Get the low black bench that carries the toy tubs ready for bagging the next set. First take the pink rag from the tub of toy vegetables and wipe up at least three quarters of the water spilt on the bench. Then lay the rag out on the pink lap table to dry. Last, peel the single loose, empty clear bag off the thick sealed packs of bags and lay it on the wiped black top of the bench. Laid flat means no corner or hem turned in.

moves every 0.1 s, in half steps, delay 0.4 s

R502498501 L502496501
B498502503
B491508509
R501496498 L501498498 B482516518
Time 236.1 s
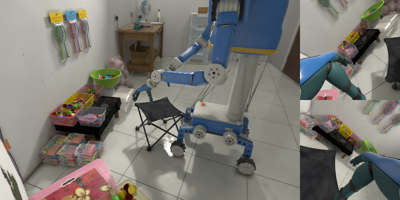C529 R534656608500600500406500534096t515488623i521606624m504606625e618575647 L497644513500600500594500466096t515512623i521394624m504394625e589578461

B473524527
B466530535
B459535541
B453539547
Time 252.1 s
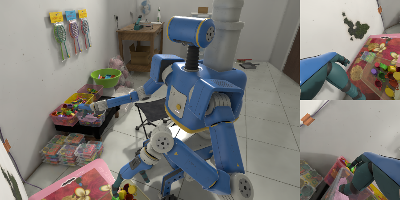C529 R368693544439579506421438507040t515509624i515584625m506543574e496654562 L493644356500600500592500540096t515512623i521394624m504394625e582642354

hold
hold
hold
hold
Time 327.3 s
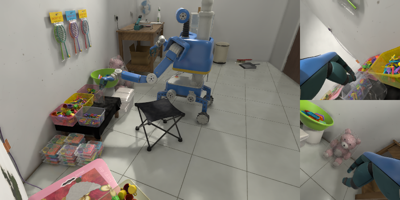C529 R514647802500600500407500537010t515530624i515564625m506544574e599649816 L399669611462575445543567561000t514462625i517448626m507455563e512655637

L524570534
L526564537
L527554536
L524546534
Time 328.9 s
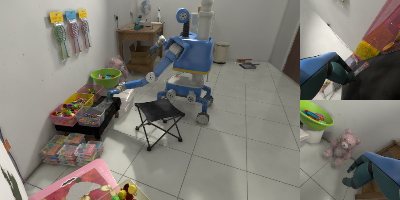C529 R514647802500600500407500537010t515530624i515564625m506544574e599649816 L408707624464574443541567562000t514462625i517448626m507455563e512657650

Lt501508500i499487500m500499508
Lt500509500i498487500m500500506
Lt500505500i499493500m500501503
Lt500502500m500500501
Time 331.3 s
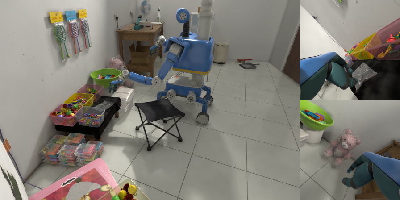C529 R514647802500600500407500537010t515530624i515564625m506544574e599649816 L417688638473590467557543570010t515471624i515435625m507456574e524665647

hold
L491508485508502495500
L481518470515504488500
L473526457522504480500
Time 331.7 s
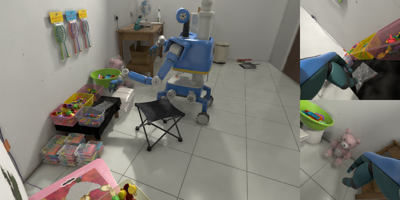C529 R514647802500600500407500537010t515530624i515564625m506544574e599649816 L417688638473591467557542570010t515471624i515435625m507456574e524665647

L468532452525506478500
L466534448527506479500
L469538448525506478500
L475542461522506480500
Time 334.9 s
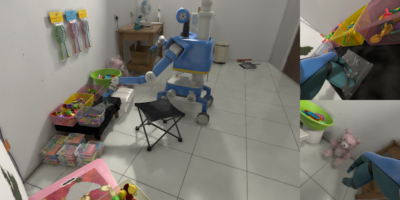C529 R514647802500600500407500537010t515530624i515564625m506544574e599649816 L407711623500600500568500573010t515471624i515436625m507456574e508652642

L503428502i500486500
L510410504497502501500i500496500
L523402512495510504500
L537400523494518506500
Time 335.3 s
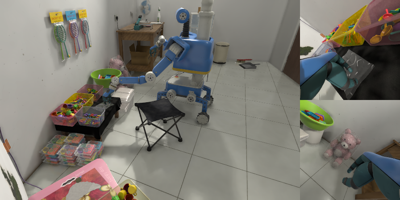C529 R514647802500600500407500537010t515530624i515564625m506544574e599649816 L407709623500600500568500573019t515476624i515429625m507456574e508653641

L548406530493524507500
L551408532492526509500
L554408534492524509500
L554408534494524510500
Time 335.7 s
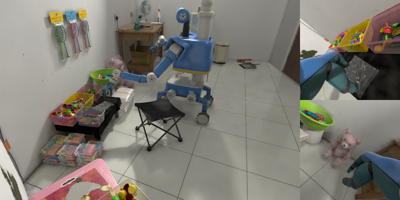C529 R514647802500600500407500537010t515530624i515564625m506544574e599649816 L411689626497600498573504569032t515486624i515420625m507456574e513657639

L549414531495522508500
L542426526494520506500
L532444520495516504500
L520462513498510503500
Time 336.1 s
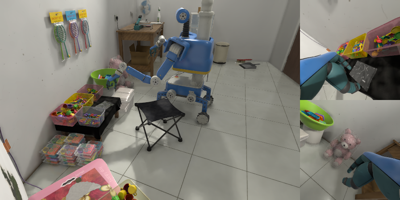C529 R514647802500600500407500537010t515530624i515564625m506544574e599649816 L420673631491599494582511557033t515486624i515420625m507456574e520661637

L511480505
L503492502500502500500
hold
hold
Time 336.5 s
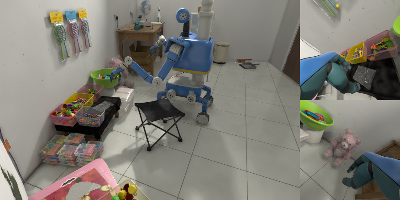C529 R514647802500600500407500537010t515530624i515564625m506544574e599649816 L428660636485599492587517545033t515486624i515420625m507456574e524662634

hold
hold
hold
hold
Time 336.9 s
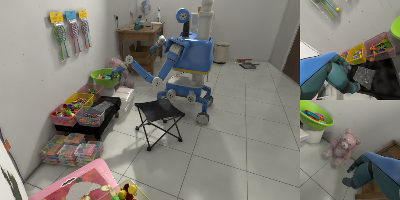C529 R514647802500600500407500537010t515530624i515564625m506544574e599649816 L428659637485598492588517544033t515486624i515420625m507456574e524662634

hold
hold
hold
hold
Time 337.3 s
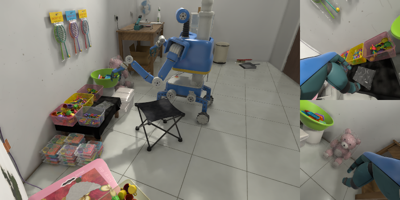C529 R514647802500600500407500537010t515530624i515564625m506544574e599649816 L428659637485598492588517544033t515486624i515420625m507456574e524662634

hold
hold
hold
hold
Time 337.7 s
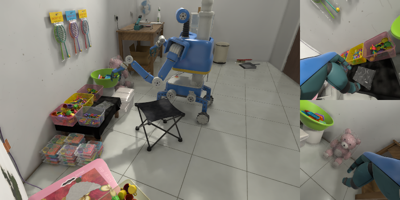C529 R514647802500600500407500537010t515530624i515564625m506544574e599649816 L428659637485598492588517544033t515486624i515420625m507456574e524662634

hold
hold
hold
hold
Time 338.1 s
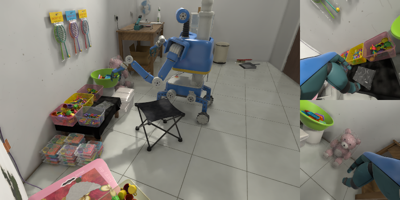C529 R514647802500600500407500537010t515530624i515564625m506544574e599649816 L428659637485598492588517544033t515486624i515420625m507456574e524662634

done
